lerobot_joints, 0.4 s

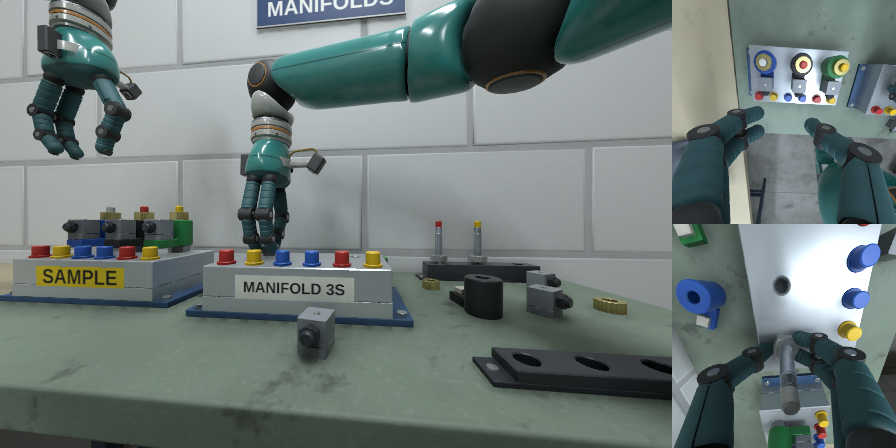R joints 130 15 -73 58 99 -96 -107, 506 142 76, -3 1 -100, -100 2 3, 20, tips 0 -20 145, 12 17 147, -12 18 147. L joints 135 97 -78 93 -69 112 -60, 463 397 217, 1 -1 -100, 0 -100 1, 44, tips 0 32 146, 12 -30 147, -12 -30 147. Torso joints 370. Base. Head 6 0. Camera 183 9 105, 99 10 0, 10 -99 0
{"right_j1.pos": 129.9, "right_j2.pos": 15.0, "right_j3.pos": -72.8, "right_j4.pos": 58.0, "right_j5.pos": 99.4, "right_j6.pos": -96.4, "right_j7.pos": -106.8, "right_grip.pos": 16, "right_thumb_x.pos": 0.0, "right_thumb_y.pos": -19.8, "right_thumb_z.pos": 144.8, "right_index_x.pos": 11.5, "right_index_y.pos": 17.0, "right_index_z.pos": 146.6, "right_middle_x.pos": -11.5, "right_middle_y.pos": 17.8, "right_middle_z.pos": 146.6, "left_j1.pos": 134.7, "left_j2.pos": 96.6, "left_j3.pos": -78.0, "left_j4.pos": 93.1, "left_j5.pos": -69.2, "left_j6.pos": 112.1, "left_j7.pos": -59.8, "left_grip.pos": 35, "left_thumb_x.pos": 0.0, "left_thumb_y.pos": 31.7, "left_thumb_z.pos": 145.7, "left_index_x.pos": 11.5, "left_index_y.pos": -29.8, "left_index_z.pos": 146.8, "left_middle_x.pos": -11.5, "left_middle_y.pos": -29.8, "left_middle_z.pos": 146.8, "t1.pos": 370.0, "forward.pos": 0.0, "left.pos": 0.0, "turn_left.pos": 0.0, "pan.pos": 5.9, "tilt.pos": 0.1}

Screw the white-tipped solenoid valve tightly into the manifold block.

{"right_j1.pos": 130.1, "right_j2.pos": 17.0, "right_j3.pos": -74.1, "right_j4.pos": 61.2, "right_j5.pos": 100.6, "right_j6.pos": -94.0, "right_j7.pos": -52.5, "right_grip.pos": 4, "right_thumb_x.pos": 0.0, "right_thumb_y.pos": -7.1, "right_thumb_z.pos": 140.0, "right_index_x.pos": 11.5, "right_index_y.pos": 6.2, "right_index_z.pos": 142.7, "right_middle_x.pos": -11.5, "right_middle_y.pos": 7.3, "right_middle_z.pos": 142.7, "left_j1.pos": 134.8, "left_j2.pos": 96.5, "left_j3.pos": -78.0, "left_j4.pos": 93.0, "left_j5.pos": -69.2, "left_j6.pos": 112.1, "left_j7.pos": -59.8, "left_grip.pos": 36, "left_thumb_x.pos": 0.0, "left_thumb_y.pos": 32.0, "left_thumb_z.pos": 146.0, "left_index_x.pos": 11.5, "left_index_y.pos": -30.2, "left_index_z.pos": 146.9, "left_middle_x.pos": -11.5, "left_middle_y.pos": -30.2, "left_middle_z.pos": 146.9, "t1.pos": 369.9, "forward.pos": 0.1, "left.pos": 0.0, "turn_left.pos": 0.0, "pan.pos": 5.9, "tilt.pos": 0.0}
